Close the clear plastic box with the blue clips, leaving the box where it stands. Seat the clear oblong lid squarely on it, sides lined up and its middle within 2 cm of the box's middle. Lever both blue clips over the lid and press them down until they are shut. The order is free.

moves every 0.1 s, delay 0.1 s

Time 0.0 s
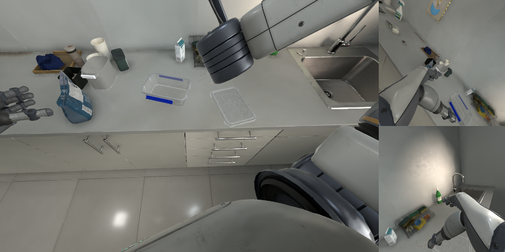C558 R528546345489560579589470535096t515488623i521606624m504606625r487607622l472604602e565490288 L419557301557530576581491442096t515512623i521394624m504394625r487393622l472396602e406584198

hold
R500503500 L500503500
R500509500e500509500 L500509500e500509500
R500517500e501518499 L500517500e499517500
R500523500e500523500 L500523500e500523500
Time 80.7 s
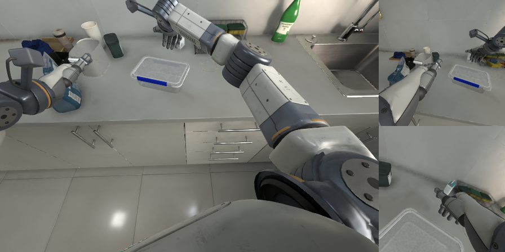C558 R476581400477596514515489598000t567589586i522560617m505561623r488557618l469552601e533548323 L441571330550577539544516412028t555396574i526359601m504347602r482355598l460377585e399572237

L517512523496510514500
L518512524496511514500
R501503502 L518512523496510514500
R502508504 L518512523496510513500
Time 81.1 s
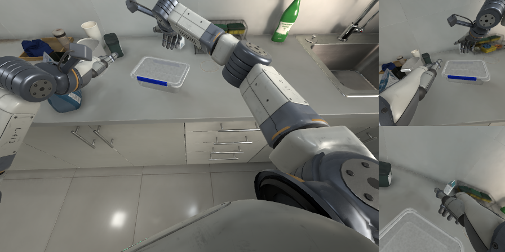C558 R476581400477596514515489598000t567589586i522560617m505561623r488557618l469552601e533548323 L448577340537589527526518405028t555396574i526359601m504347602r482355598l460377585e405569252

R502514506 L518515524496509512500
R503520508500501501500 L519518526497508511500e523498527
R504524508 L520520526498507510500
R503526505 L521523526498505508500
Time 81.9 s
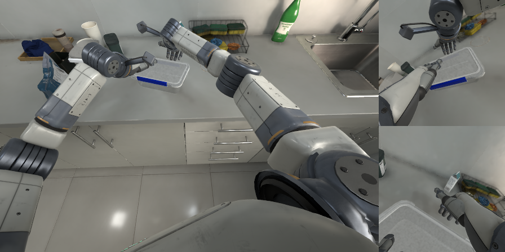C558 R478598404477596514516490598000t567589586i522560617m505561623r488557618l469552601e530555321 L463593360514598513501513401028t555396574i526359601m504347602r482355598l460377585e423566273

R499517496496500500500 L500514500500500500500
R498511493495500501500 L500512500
R497505492495500501500 L500510500
R498502493495500501500 L500507500
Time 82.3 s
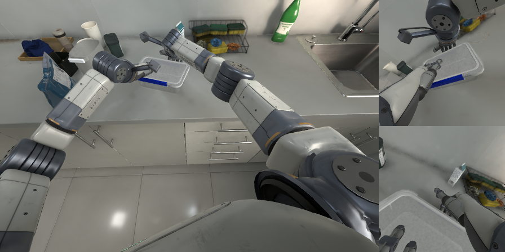C558 R477606402476597509516495599000t567589586i522560617m505561623r488557618l469552601e528557320 L464599361514598512500513401028t555396574i526359601m504347602r482355598l460377585e424568273

R498501495496500501500 L499505500
hold
R500500500
Lr500501501
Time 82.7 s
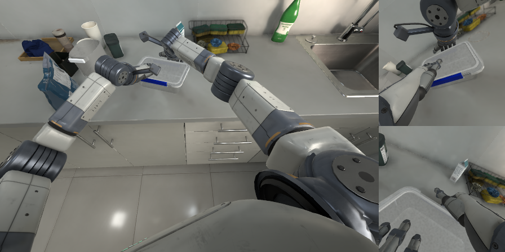C558 R476607400475597504516500599000t567589586i522560617m505561623r488557618l469552601e528557320 L464601362514598514500514401029t555396574i526359601m505345601r483354597l460377585e424569273

hold
R500500500
Lm499502502
Lr500502502
hold
Lm499503503
hold
Lr499502502
Lm499503503
Lm499503504
Lr500502503
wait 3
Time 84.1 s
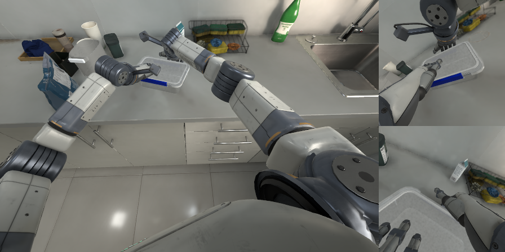C558 R477607400475597504516500599000t567589586i522560617m505561623r488557618l469552601e528557320 L464601362514598514500514401028t555396574i526359601m504346602r482355598l460377585e424569273

hold
L500503499m499503503r500501501
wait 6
Lm499504504
hold
hold
Lm500504504
Lm500504505
hold
hold
hold
hold
hold
Lm500504504
Lr500501501
Lm500503504
hold
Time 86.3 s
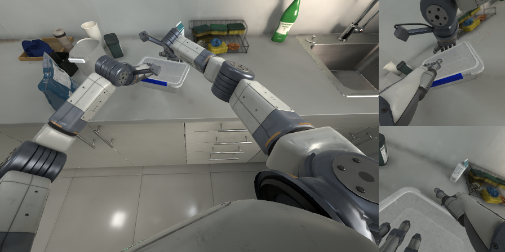C558 R477607400475597504516500599000t567589586i522560617m505561623r488557618l469552601e528557320 L464601362514598514500514401028t555396574i526359601m504347602r482355598l460377585e424569273

hold
Lm499503503
hold
Lm499502502
hold
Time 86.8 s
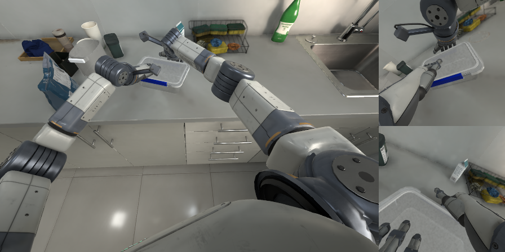C558 R477607400475597504516500599000t567589586i522560617m505561623r488557618l469552601e528557320 L464601362514598514500514401028t555396574i526359601m504347602r482355598l460377585e424569273

Lm500503503
Lm500503503r500501501
hold
Lm500504503
Lr500501501
hold
Lm499502503
Lm499501502
Lm499502503
Lm499504505
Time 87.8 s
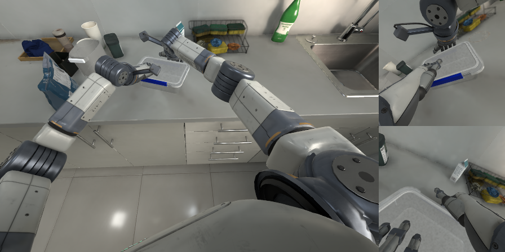C558 R477606400475597504516500599000t567589586i522560617m505561623r488557618l469552601e528557320 L464601362514598514500514401028t555396574i526359601m504346601r482355597l460377585e424569273

hold
hold
hold
hold
hold
hold
hold
Lm500503503
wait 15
Lm499503504
hold
hold
hold
Lm500502503
Lm500502502
hold
Lm500503503
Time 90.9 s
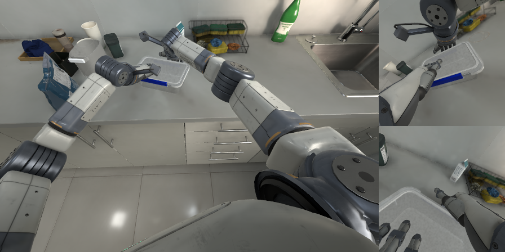C558 R477606400475597504516500599000t567589586i522560617m505561623r488557618l469552601e528557320 L464601362514598514500514401028t555396574i526359600m504346602r482355597l460377585e424569273

hold
Lm499504504
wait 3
R500500500
R499500497499500500500
R499499494498500500500
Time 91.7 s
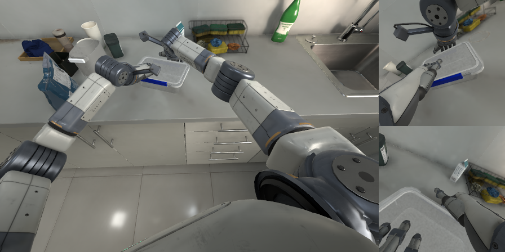C558 R476606400475597504516500599000t567589586i522560617m505561623r488557618l469552601e528557320 L464601362514598514500514401028t555396574i526359600m504347602r482355597l460377585e424569273

R498498494497500500500 L500504499r499501502
R498498495496500501500
R499496497
R500495500499500500500 Lm500504504r500500501
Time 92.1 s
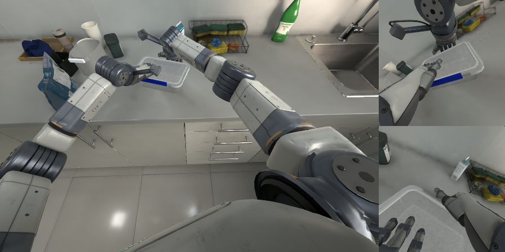C558 R476606397474597499516505599000t567589586i522560617m505561623r488557618l469552601e529557321 L464601362514598514500515401028t555396574i526359600m504346601r482355597l460377585e424569273

R501495502 Lr500501502
R500495503t499500500 L499503499r500501501
R500495504501500500500i500499499 Lm500504505r500501502
R500495504502500500500 Lm500504505r500501501
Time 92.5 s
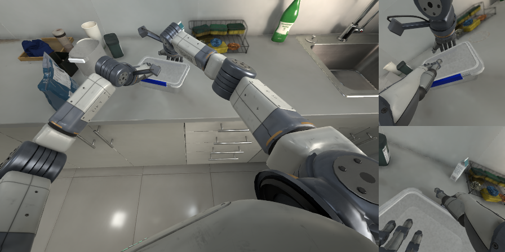C558 R476604398474597499516505599000t567589586i522561617m505561623r488557618l469553601e528556321 L464601362514598515500515401028t555396574i526359600m504347602r482355597l460377585e424570273

R500494504502500499500t500501500
R501493504503500499500t500501500
R500492504t499501500
R501492504502500499500t499500500 Lm499503503
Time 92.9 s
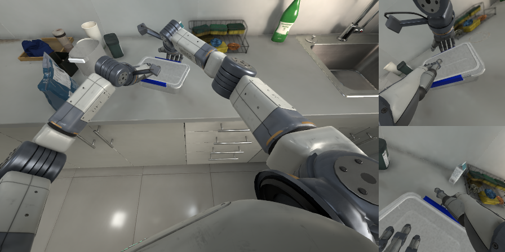C558 R476601400475597502516502599000t567590586i522560616m505561623r488557618l469552601e528555321 L464600362514598515500515401028t555396574i527359600m505348603r483356599l460377585e424569273

R501492503502500499500
R501492502503500499500 Lm499502503
R501492501t501500500 Lm499502502r500499499
R500493500502500500500t501500500 Lr500499498
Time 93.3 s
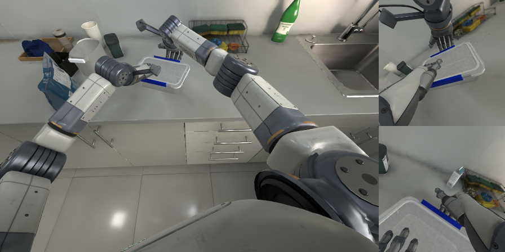C558 R477597401476597506516498599000t566590586i522560616m505561623r488557618l469552601e529554321 L464600362513598515500515401028t555396574i527359600m505347603r483356599l460377585e424569273

R499494498503500500500 Lm499504504
R499495497t500499500 Lm499502503r499499498
R499495497501500500500 Lr499499498
R500495499t501499500 Lm499502502
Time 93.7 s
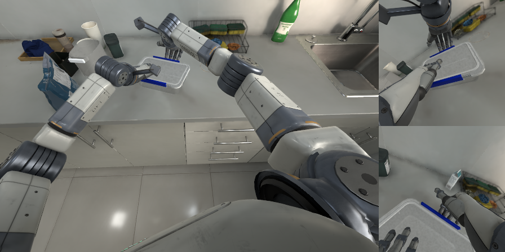C558 R477595400476597509516495599000t566589586i522560616m505561623r488557618l469552601e531554322 L464601362514598515500515401028t555396574i527359600m505347602r483356599l460377585e424569273

R500492502501500500500e500494502 Lr499499497
R501488505e499490501 Lm499503503r499499497
R501482503501500500500 Lm499501501r499499496
R499478499 Lr499498495
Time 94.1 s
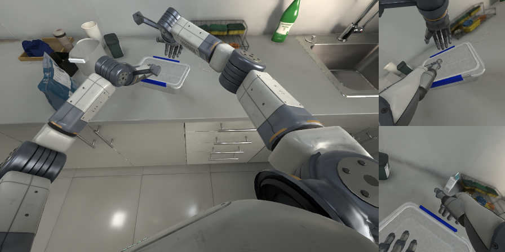C558 R477590401476597510516494599000t567589586i522560616m505561623r488557618l469552601e532552322 L464600362514598515500515401028t555396574i527359600m505348604r482356599l460377585e424569273

R498480495 Lm499501500r499496494
R498487493 Lm499501500r500499500
R499494495 Lm498501499r501501503
Lm498501499
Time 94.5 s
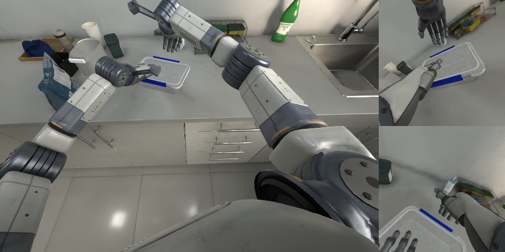C558 R476583399476597510516493598000t567589586i522560616m505561623r488557618l469552601e534549323 L464601362514598515500515401028t555396574i527359600m505347603r482353594l460377585e424570273

Lm499500498
Lm499499497
Lm499499496
Lm499499496
Lm499498495
